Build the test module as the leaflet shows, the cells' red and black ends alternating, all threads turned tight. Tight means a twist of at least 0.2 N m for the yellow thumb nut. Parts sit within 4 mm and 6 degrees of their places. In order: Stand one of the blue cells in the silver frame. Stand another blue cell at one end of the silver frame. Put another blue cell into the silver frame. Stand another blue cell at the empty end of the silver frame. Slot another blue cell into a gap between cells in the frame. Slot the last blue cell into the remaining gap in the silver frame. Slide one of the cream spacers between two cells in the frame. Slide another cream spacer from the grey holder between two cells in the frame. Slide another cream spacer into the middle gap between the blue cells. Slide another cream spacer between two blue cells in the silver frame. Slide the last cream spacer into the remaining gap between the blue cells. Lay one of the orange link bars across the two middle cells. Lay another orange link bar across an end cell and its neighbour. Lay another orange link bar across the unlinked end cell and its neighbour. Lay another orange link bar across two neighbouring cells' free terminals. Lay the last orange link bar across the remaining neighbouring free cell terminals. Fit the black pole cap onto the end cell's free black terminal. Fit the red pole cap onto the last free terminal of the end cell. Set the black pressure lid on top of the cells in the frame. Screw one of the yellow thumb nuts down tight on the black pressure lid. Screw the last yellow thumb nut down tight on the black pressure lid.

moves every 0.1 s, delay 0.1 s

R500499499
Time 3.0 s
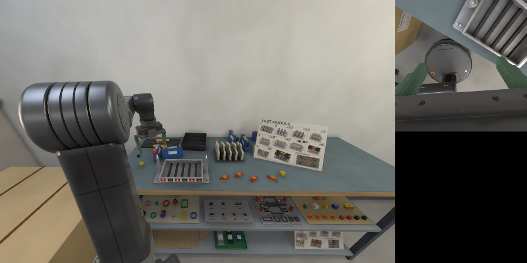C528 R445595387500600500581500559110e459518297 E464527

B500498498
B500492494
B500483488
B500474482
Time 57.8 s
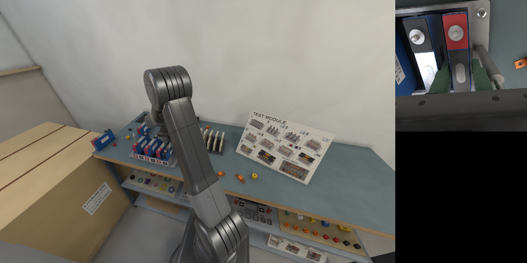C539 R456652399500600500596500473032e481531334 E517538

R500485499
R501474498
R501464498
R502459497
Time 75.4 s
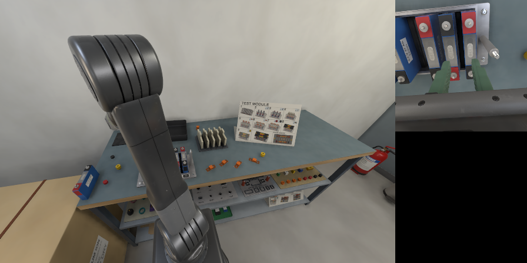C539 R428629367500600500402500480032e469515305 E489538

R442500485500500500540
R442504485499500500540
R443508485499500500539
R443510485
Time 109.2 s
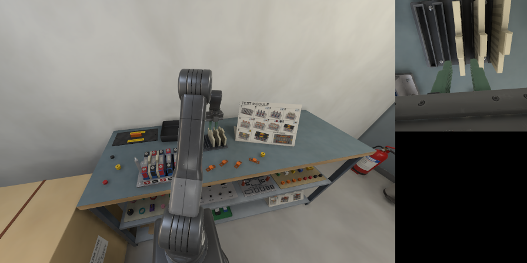C539 R525638431500600500598500520028e498537354 E489538

R497517509
R497521508
R498520504
R499515500
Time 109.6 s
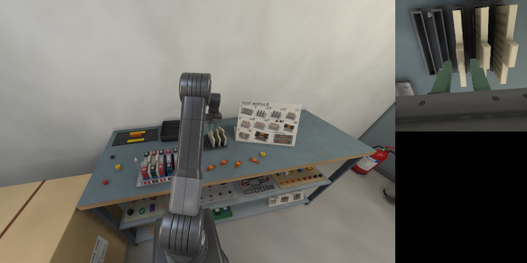C539 R524646435500600499598500520028e498542359 E489538

R499507498
hold
hold
R500499499501500500480
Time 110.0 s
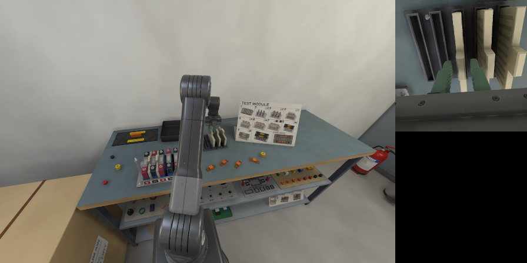C539 R524649435500600500598500520028e498543360 E489538

hold
R499499499500500500500
R499499499
hold
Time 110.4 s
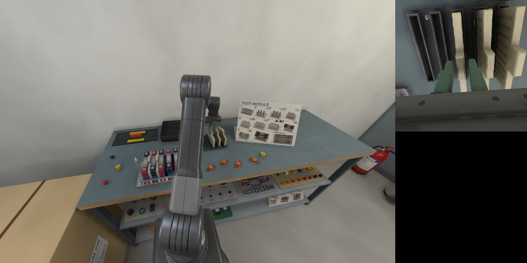C539 R524649435500600500598500520011e498543360 E489538

hold
R500499499500500500496
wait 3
R499487498
R498472498
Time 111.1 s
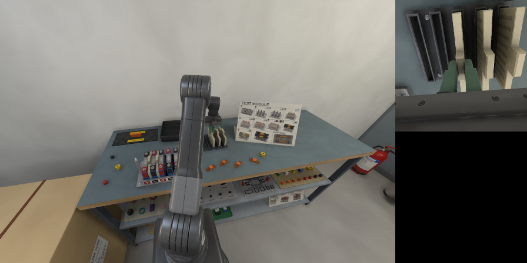C539 R524649435500600500598500520011e498542359 E489538

R495456495
R490447491
R481446483
R471452474
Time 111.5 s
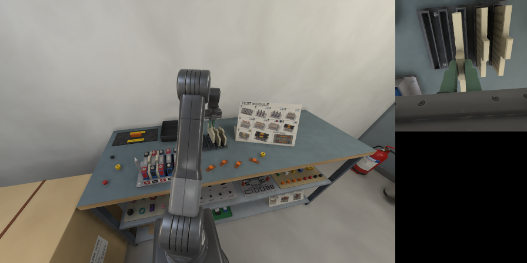C539 R521630433500600500598500520011e495533349 E489538

R463461467
R459469463
R456477461
R454483459
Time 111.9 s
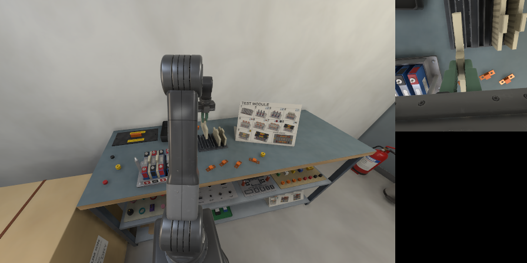C539 R506614419500600501598500520011e488521330 E489538

R453488458
R453491458
R453495458
R453499458
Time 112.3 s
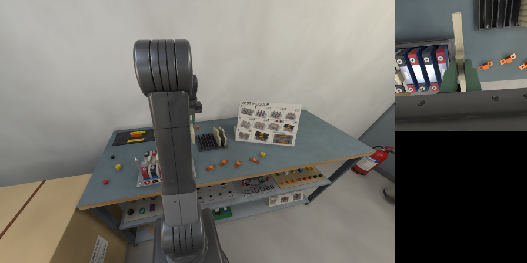C539 R485609401500600501598500520011e484515312 E489538

R453503458
R453506458
R454511459
R458515463
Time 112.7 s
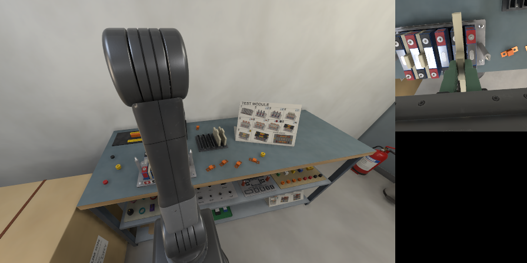C539 R465611383500600501598499520011e482512299 E489538

R470518473
R482518485
R492511494
hold
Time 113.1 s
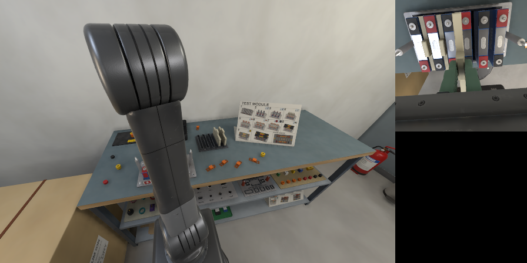C539 R454618373500600500598500520011e481512298 E489538

hold
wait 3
R501500500
R502501501
hold
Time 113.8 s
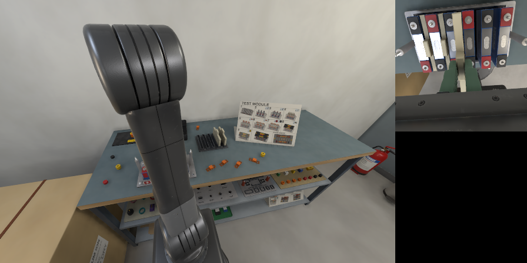C539 R454618373500600500598500520011e481512298 E489538

hold
R500499499
R500500499
R500508499
R500515498
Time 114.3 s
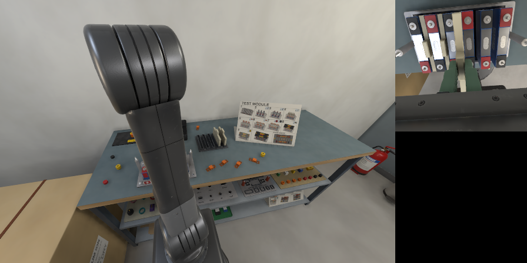C539 R454619373500600500598500520011e481512299 E489538

R500517499
R500518499
R500524499
R501530499
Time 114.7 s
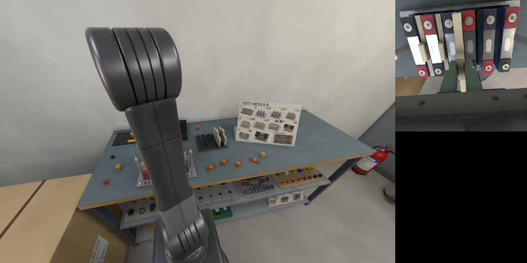C539 R454627373500600500598500520011e478513303 E489538

R501528500
R501522500
R500517500
R500515499
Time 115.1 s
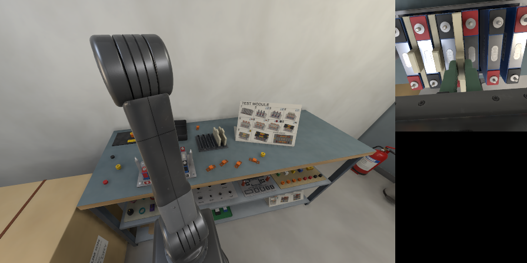C539 R454639373500600500598500520011e474515310 E489538

R500514499
R500512500
R501508499
hold
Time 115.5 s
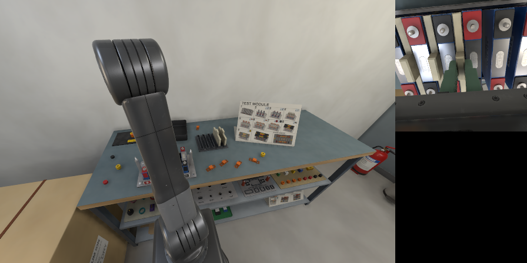C539 R454644373500600500598500521011e471517313 E489538

hold
R500500499
hold
hold
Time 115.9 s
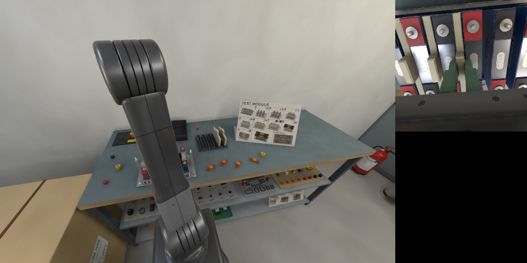C539 R454644373500600500598500520011e471517313 E489538

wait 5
R500500500500500500510
R500500500500500500509
hold
hold
hold
R501493499
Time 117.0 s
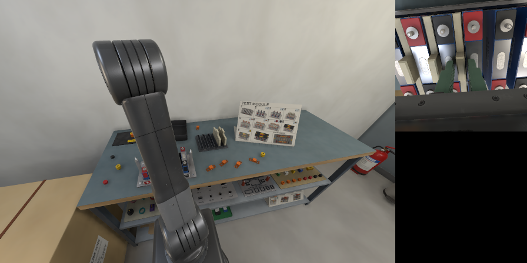C539 R454645373500600500598500520020e471517314 E489538

R502482499
R509474504
R519472512500500500508
R530475522
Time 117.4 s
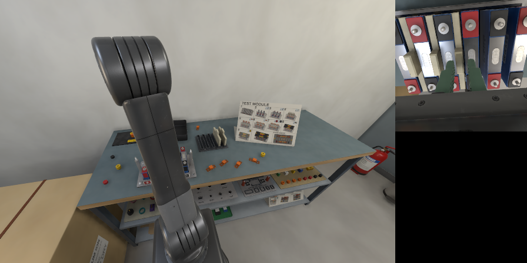C539 R456636374500600500598500520020e476515309 E489538

R540481530
R547488534
R549492535
R549496536
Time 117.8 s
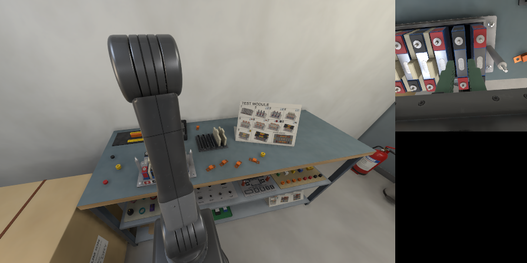C539 R474629387499600500598501520028e481516314 E489538

R549499536
R550501536
R550502535
R549503535
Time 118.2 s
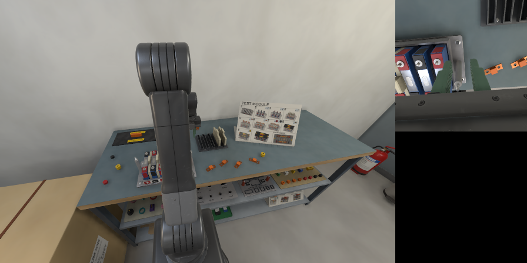C539 R495629403499600500598501520028e487520328 E489538

R548505535
R548506535
R549507534
R547509533
